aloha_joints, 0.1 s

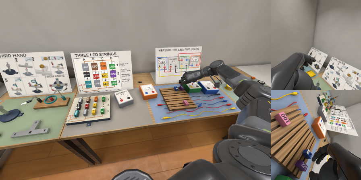R joints 62 77 -63 47 134 -72 -125, 462 -639 86, 47 -14 -87, 29 96 0, 26, tips 14 26 124, 23 67 125, 6 67 125, -10 40 66, -21 40 59. L joints 62 74 -11 134 49 -95 99, 434 367 441, 77 -22 -60, -50 -79 -35, 96, tips 15 12 123, 21 -106 124, 4 -106 125, -13 -107 122, -28 -104 102. Torso joints 264. Base. Head -25 40. Camera 100 -38 559, 65 -33 -69, -43 -90 3
[1.086, 1.297, -0.185, 2.338, 0.849, -1.661, 1.727, 1.00, 0.015, 0.012, 0.123, 0.021, -0.106, 0.124, 0.004, -0.106, 0.125, -0.013, -0.107, 0.122, -0.028, -0.104, 0.102, 1.088, 1.348, -1.097, 0.814, 2.331, -1.265, -2.189, 0.27, 0.014, 0.026, 0.124, 0.023, 0.067, 0.125, 0.006, 0.067, 0.125, -0.010, 0.040, 0.066, -0.021, 0.040, 0.059, 0.264, 0.000, 0.000, 0.000, -0.444, 0.699]

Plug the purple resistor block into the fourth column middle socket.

[1.085, 1.297, -0.186, 2.339, 0.848, -1.660, 1.728, 1.00, 0.015, 0.012, 0.123, 0.021, -0.106, 0.124, 0.004, -0.106, 0.125, -0.013, -0.107, 0.122, -0.028, -0.104, 0.102, 1.083, 1.343, -1.097, 0.807, 2.329, -1.260, -2.194, 0.27, 0.015, 0.026, 0.124, 0.024, 0.067, 0.125, 0.006, 0.068, 0.125, -0.010, 0.041, 0.066, -0.021, 0.039, 0.059, 0.264, 0.000, 0.000, 0.000, -0.442, 0.697]
